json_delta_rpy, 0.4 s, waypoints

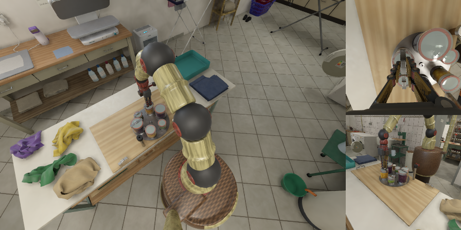R 657 -70 144, 0 0 -100, -100 -3 0, 17. Camera 36 150 1003, 42 -31 -85, -59 -80 0

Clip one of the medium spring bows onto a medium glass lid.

{"arm": {"position": {"x": 0.3, "y": -0.4, "z": -6.6}, "rotation": {"roll": -0.1, "pitch": 0.2, "yaw": -0.1}, "grip": 0.06}}
